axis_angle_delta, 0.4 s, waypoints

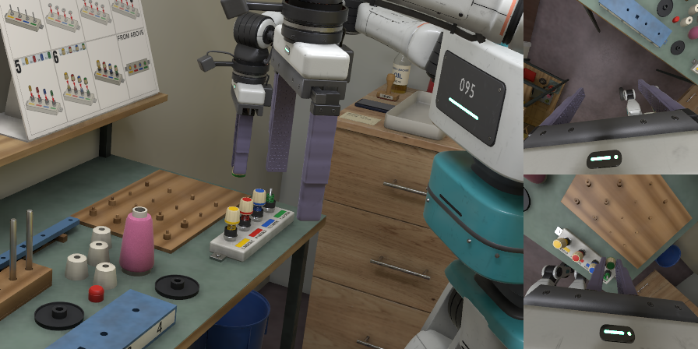R 399 -358 116, 1 0 -100, -11 -99 0, 24. L 496 290 342, 0 0 -100, 0 -100 0, 128. Camera 775 1157 696, -25 -90 -36, -97 23 11

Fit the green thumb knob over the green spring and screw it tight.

right position: -6.5 0.7 -1.2; rotation: 0.01 0.02 1.00 27.4; gripper: 0.0
left position: 0.0 0.0 0.0; rotation: 0.62 -0.78 0.03 0.1
